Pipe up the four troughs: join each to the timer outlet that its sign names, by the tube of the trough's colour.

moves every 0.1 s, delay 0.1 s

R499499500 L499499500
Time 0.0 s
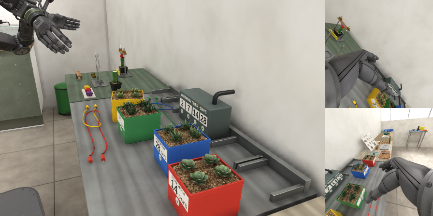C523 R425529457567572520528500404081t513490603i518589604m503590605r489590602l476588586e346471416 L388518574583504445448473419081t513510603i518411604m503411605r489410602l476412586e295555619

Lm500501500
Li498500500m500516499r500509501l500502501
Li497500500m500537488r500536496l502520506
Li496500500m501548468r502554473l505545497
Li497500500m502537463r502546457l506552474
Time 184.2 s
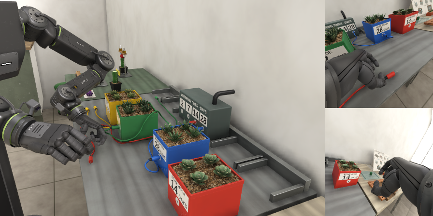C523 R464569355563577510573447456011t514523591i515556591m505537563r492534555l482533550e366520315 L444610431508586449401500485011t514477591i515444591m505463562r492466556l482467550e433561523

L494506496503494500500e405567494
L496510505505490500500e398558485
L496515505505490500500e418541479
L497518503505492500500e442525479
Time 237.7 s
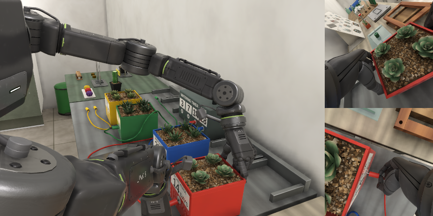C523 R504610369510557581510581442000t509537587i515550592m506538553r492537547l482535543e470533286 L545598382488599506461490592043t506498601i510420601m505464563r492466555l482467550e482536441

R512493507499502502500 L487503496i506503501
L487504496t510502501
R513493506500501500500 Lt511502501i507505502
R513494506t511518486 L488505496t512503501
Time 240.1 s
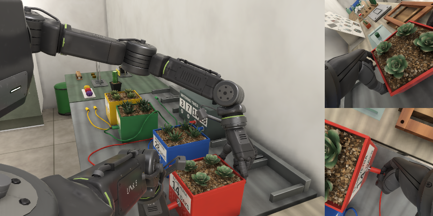C523 R502610369509554584519582446000t514536585i515548592m506536558r492535551l482534546e466538282 L545598382488599506461490592044t513499601i514421602m505464563r492466555l482467550e482536441

R498500497501498500500t501492503i499510499m499501507r500500502l500500501 Lt498500500i503503501
R497500496502496500500t501498500l500500501 Lt498500500
R497500496502496500500i500499500m499501506r500500502l500500501 Lt500501500
R497500497502496499500i500496501l500500501 Lt502501500
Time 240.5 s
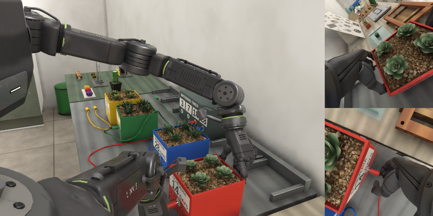C523 R502610368507553585521582447013t515523591i514561591m505537564r492534554l481534548e466538281 L545598382488599506461490592044t511498601i513421602m505464563r492466555l482467550e482536441

R497499497501497499500m500500502r500499501l501499502
Rm500500499l501499502 Lt501501500i502504501
R498499499500499500500 Lt501501500
Rm501500498
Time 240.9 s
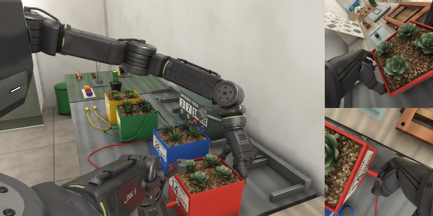C523 R502610367504552585523583449012t515523590i514557592m505537565r492534555l482533550e465538280 L545598382488599506462490592044t512499601i514421602m505464563r492466555l482467550e482536441

Rm501500498
Lt502501501i501503501
Rm500500499
Lt501501500i500503500
Li500502500
hold
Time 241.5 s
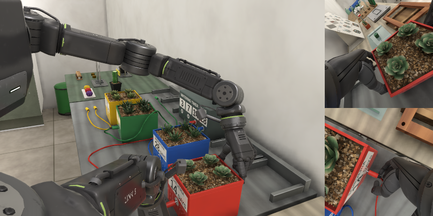C523 R502610367504552586523583449011t515523590i514556592m505537563r492533555l482533550e465538280 L545598382488599506462490592044t512501601i513423602m505464563r492466555l482467550e482536441

R499500499 Lt501500500
R498500497
Li500499500
R498500497 Lt500499500
hold
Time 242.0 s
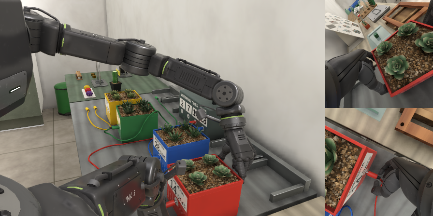C523 R501610366504552585523583449011t515523590i514556592m505537563r492533555l482533550e465538279 L544598382488599506463490592045t513500601i513423602m505464563r492466555l482467550e482536441

hold
R499500500 Li499499500
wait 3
Rt500504501i501495500
hold
Rt500504500i501494500
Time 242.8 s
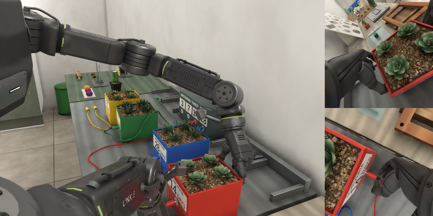C523 R501611366504552586523583449010t515523590i514556592m505537563r492533555l482533550e465538279 L544598382488599506463490592044t512500601i512422602m505464563r492466555l482467550e482536441

Ri501494500
Rt500502500i500494500
Ri500494500
Rt500502500i501494499
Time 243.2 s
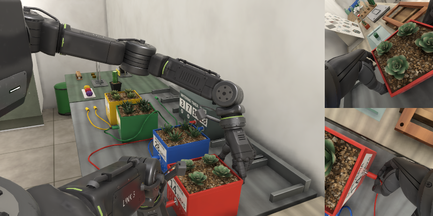C523 R501611366504552586523583449002t515528591i516548592m505537563r492533555l482533550e465538279 L544598382488599506463490592044t513500601i512422602m505464563r492466555l482467550e482536441

Rt500503498i501495497
Rt502513492i503487491m500500498r500501498l500500498
Rt503521485i505481483m500500497r500500497
Rt504526481i506477479 Lt499500500
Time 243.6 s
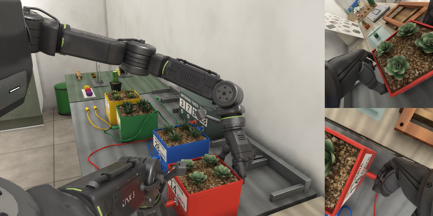C523 R501611366504552586523583449000t514528590i516545591m505537562r492534555l482533550e465538279 L544598382488599506463490592044t512500601i512422602m505464563r492466555l482467550e482536441

Rt503522485i505480483m500500497r500500498l501500498
Rt503518489i504483487m500500497r500500498 Lt500501500
Rt502514492i503486491r500500498l501501498 Lt501500500
Rm500500497r500500498l500500498
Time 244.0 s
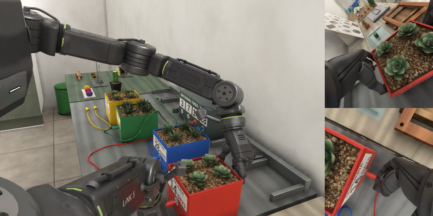C523 R501611366504552586523583449000t514530590i516545592m506537558r492534552l483533547e465538279 L544598382488599506463490592044t512500601i512422602m505464563r492466555l482467550e482536441

Rr500500498 Lt501500500
Rt502515492m500500497r500500498l500500498 Lt500501500i501499499
Lt500501500
R501499501500501501500 L498499500
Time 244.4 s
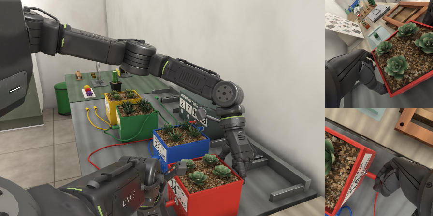C523 R501611366504552586523583449000t514529591i516544592m506537555r492534549l482533545e465538279 L544598382488599506463490592045t512500601i512422602m505464563r492466555l482467550e482536441

R504497502499502503500i503485489m500501498r500501499l500501499 L497500499t500499500
R508496504498503504500 L496500499
R511496505498504505500t503517489i504483487 L495501499t501500500
R512497506498504504500t504520487i505481484r499501499l500501499 L494501498t502500500
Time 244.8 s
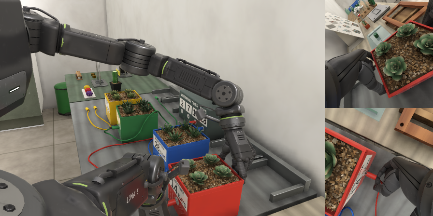C523 R502610366504553585519583447000t514530591i516545593m506538553r492534548l482534543e466537280 L544598382488599506462490592045t509499601i511421601m505464563r492466555l482467550e482536441

R512496507499503504500t504522484i505479481 L493502497t504501500i503501501
R511495506499503503500t505524482i506477479 L491502497t506501500
R511495506499503503500t506526479i507475476r500501499 L489502496t508501501i504502502
R509495504t506527477i507474474 Lt510502501i505503502
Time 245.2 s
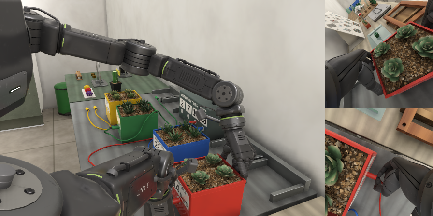C523 R504610368504555583512583445000t513530591i516545593m506538552r491535547l482535543e467537283 L545598382488599506461490591044t505498600i510419601m505464563r492466555l482467550e482536441

R510495504499502501500 L488503496t513502501i506504502
Rt506527478 L488504496t514503500i506505502
R511496504500501500500 Lt516503500i507506502
R509498502501500498500 L490505496t517503500
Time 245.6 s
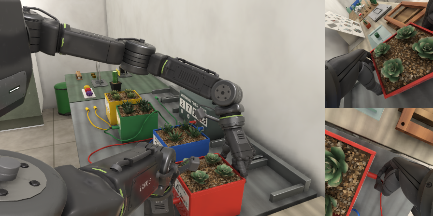C523 R504609368504556583508582444000t513533591i515547593m506538552r492536547l482535543e468537285 L544598382488599506460490591045t504498601i510418601m505464563r492466555l482467550e482536441

R504500499502497495500 L493504498t519503500i508507502
R500501496503495491500 L494504498t520503500i508507502
R494502493504493489500e493501487 L495503498t520503500i508507502
R492502493503494491500 L494501497t519502499i509506502
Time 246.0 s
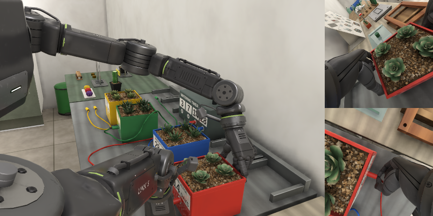C523 R505610368505554584515583446000t512533591i515548593m506538552r492536547l482535543e467537283 L545598383488599505461490591045t508500601i511421602m505464563r492466555l482467550e482536441

R493501494502496494500 L494500497i508506501
Lt514500499
Lt510499499
R499501499 Lt508498500i502502501
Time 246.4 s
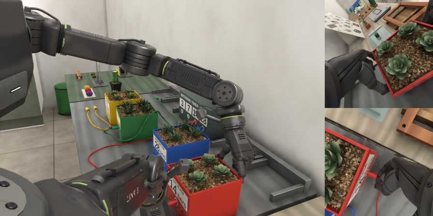C523 R503610367504552586523583449000t513533591i515547593m506538552r492536547l482535543e466537280 L545598382488599505462490592046t517502601i516424602m505464563r492466555l482467550e482536441

Li502501501
Lt506497500
Li501501500
R499501498 Lt505497500i501501500
Lt505497499i501500499
Rt506523481i507474477m500500501r500500501l500500501 L496500497t504497499i501500500
R499500499t504512491i504485488m500499504r500500503l501499503 L497499498t504498499i501500500
Rt501497498i500502497m500498507r500498507l501498506 L500498499t503498499
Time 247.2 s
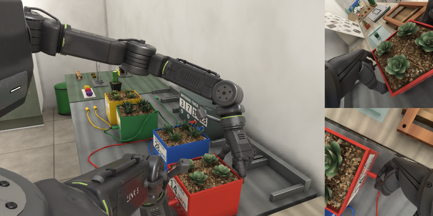C523 R503610367504552586523583449000t513533591i515547593m506538553r492536547l482535543e466537280 L545598383488599506462490592044t515500601i515422602m505464563r492466555l482467550e482536441

R498499500t501490501i499509499m500500505r500499504l500499504 L503497501500500500500i500501500
Rt501489502i499511499m500500503 L505491502t502499500
R498498499t501491501m500500502r500500502l500500501 L505480502t500500501i498500500
R499497496t500497500i500503500m500500504 L503467502t496501501i498499500
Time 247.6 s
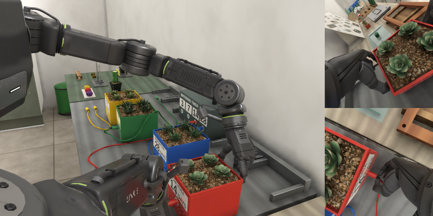C523 R503610367505552586523583449007t514526591i515554591m506537559r492534552l482534548e466537280 L546597383488599506462490592043t518498600i515423602m505464563r492466555l482467550e482536440

R499494492l500500501 L501455502
R499490485i500499501r500500502l500500501 L497454505t496501500e501477512
R498485477l500500501 L492461512e498479519
R498478481499497499500i500499500 L488470520
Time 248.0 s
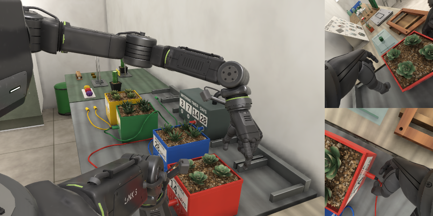C523 R503608364505552586523583449012t514522591i515557591m506537562r492534554l482533549e465536278 L547584384488599506462490592044t514499601i513422602m505464563r492466555l482467550e483530443

R496469496496492498500 L486474525
R496459513493486497500e512472509 L486476525
R495453524491483496500l501500501e517467517 L488480521
R494450528491481495500e518466522 L491486515
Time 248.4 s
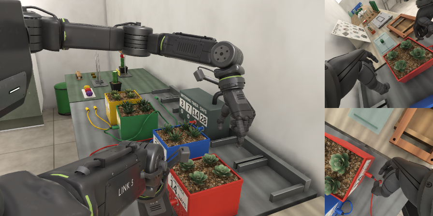C523 R502598361499555584529580448011t514523591i515556592m506537562r492534555l482533549e464529274 L543574391489599506462490592045t512500601i513422602m505464563r492466555l482467550e480525453

R494452528491480494500e516468523
R494458527492480493500e515471524 L497497502
R494466527492480493500
R493476528493480493500
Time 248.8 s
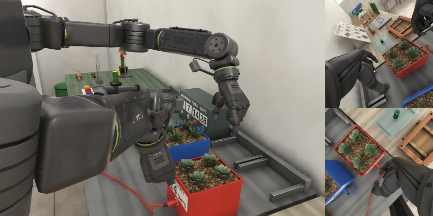C523 R500582371485564575546572448011t514523591i515556591m506537562r492534556l482533550e470517282 L541571395488599506462490592045t512500601i513422602m505464563r492466555l482467550e478523457

R493483529493480492500
R493489528493481491500
R493493527494481491500
R493495527494481491500
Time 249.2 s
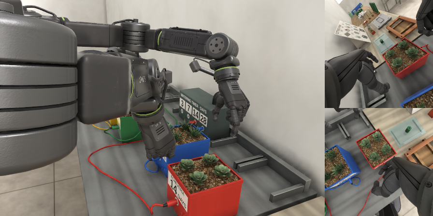C523 R497576380474573564565562456011t514523591i515556591m506537562r492534556l482533550e474512292 L541571395488599506462490592045t512500601i513422602m505464563r492466555l482467550e478523457

R493496527495481490500
R493496527496481490500e506493529
R492496527496481490500
R492496527497480490500
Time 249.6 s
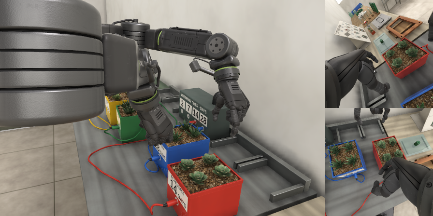C523 R495574390470580552580551469011t514523591i515556591m506537562r492534556l482533550e476509302 L541571395488599506462490592045t512500601i513422602m505464563r492466555l482467550e478523457

R492496528498480489500
R492496527499481489500
R492496525499482489500
R493496522499484490500
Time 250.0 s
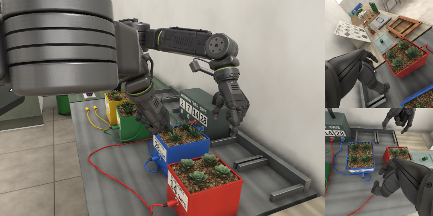C523 R492573399469585542591539488011t514523591i515556591m506537562r492534556l482533550e477508311 L541571395488599506462490592045t512500601i513422602m505464563r492466555l482467550e478523457

R494496518500487492500
R495497513500491495500
R497498506500495497500
hold
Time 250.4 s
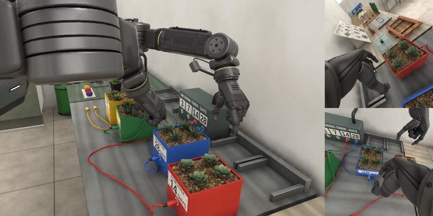C523 R491572406471589536595530504011t514523591i515556591m506537562r492534556l482533550e477507316 L541571395488599506462490592045t512500601i513422602m505464563r492466555l482467550e478523457

hold
hold
hold
hold
B497503500
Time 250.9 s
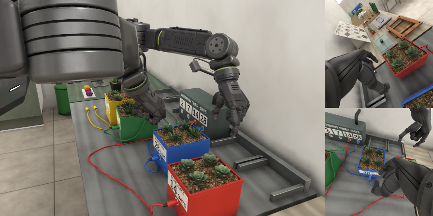C523 R490572407471589535596529505011t514523591i515556591m506537562r492534556l482533550e477507317 L541571395488599506462490592045t512500601i513422602m505464563r492466555l482467550e478523457

B492509499
B486517498
B481524498
B475530498
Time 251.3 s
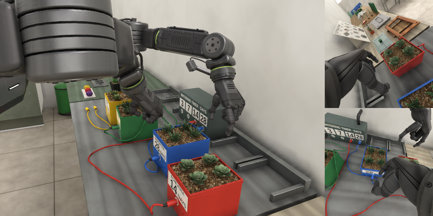C523 R487572411471589536596529505011t514523591i515556591m506537562r492534556l482533550e475507320 L538571398488599506463490592045t512500601i513422602m505464563r492466555l482467550e476522460

B470535498
B466540497
B462545497
B459549496
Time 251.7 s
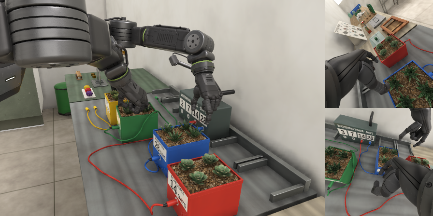C523 R476572427472589535596529504011t514523591i515556591m506537562r492534556l482533550e464507335 L526571414488599506463490593045t512500601i513422602m505464563r492466555l482467550e466522475

B456552496
B455554496
B453556496
B453557496
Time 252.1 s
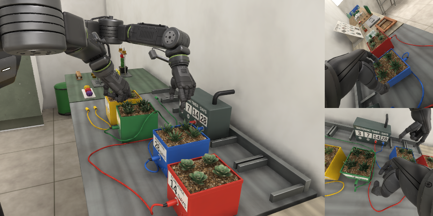C523 R460572450472589536596529503011t514523591i515556591m506537562r492534556l482533550e448507357 L510571437488599506464490593045t512500601i513422602m505464563r492466555l482467550e451522497

R499500499 B453556496
B454554496
B456552496
B459550496
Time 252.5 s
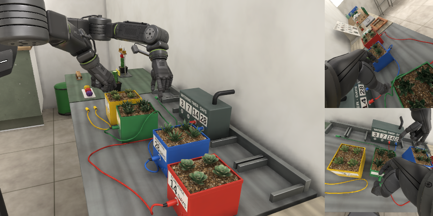C523 R444572474472589536596529502011t514523591i515556591m506537562r492534556l482533550e430507381 L494571460488599506466490593045t512500601i513422602m505464563r492466555l482467550e435523521

B462546496
B465541497
B469536497
B474531498
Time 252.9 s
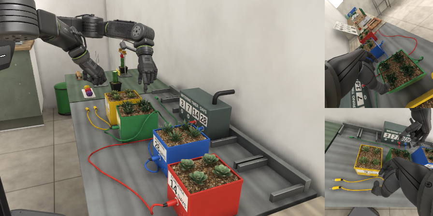C523 R431573493473589536596529501011t514523591i515556591m506537562r492534556l482533550e416507401 L481571479488599506466490594045t512500601i513422602m505464563r492466555l482467550e423523541

B480525498
B485518499
B491511499
hold
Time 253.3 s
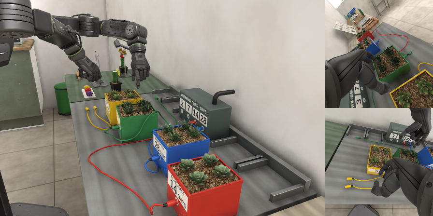C523 R425572503473589536596529501011t514523591i515556591m506537562r492534556l482533550e408507413 L475571489488599506467490594045t512500601i513422602m505464563r492466555l482467550e416523552

hold
hold
hold
hold
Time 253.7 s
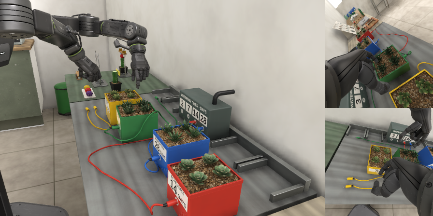C523 R425573503473589537596529501011t514523591i515556591m506537562r492534556l482533550e407507414 L475571489488599507467490594045t512500601i513422602m505464563r492466555l482467550e415523553

hold
hold
hold
R499501499 L499500500
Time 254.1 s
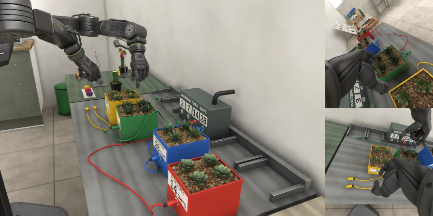C523 R425572504473589536596529501011t514523591i515556591m506537562r492534556l482533550e407507414 L475571489488599506467490594045t512500601i513422602m505464563r492466555l482467550e415523554

R496507506500496498500 L500502510
R492514513500491495500e502518510 L502506523500499500500
R489524522500486492500e503532512 L505510537
R487530527501482490500e500547513 L506514546500498500500
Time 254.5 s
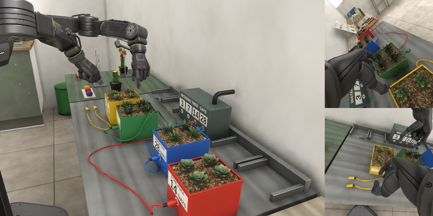C523 R424576506474590535596526507011t514523591i515556591m506537562r492534556l482533550e408509416 L475572494488599506466490594045t512500601i513422602m505464563r492466555l482467550e414523556

R486535529502481489500e497555513 L507518550
R486534530503480488500e494554514 L507518550501498500500
R485536529504480488500e490555514 L505522541
R486537529504480489500e486555514 L503523531
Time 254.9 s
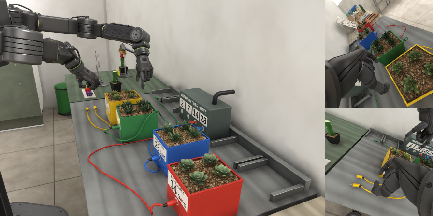C523 R419588517478592531595513530011t514523591i515556591m506537562r492534556l482533550e407526421 L478579512488599506465490593045t512500601i513422602m505464563r492466555l482467550e410525561

R488537526504483490500e483554513 L501521517
R492536521504486492500e481549511 L500517507
R496529514e483539508 L499510501
R499521507502496497500e487527505 L499504499
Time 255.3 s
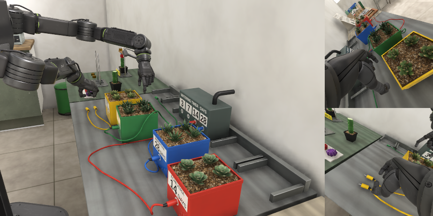C523 R416601526481593531587502549011t514523591i515556591m506537562r492534556l482533550e402544426 L479586518488599506464490593045t512500601i513422602m505464563r492466555l482467550e409529563

R500512502e491518503
R500505500e493513501
R500502499e494510500
Re495508500
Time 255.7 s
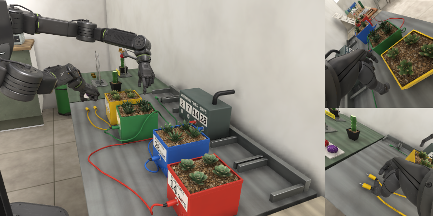C523 R416605527482593531586500550011t514523591i515556591m506537562r492534556l482533550e398552427 L479587518488599507464489593045t512500601i513422602m505464563r492466555l482467550e409529562

R499500499500500500500
hold
hold
hold
R503505502e495508504
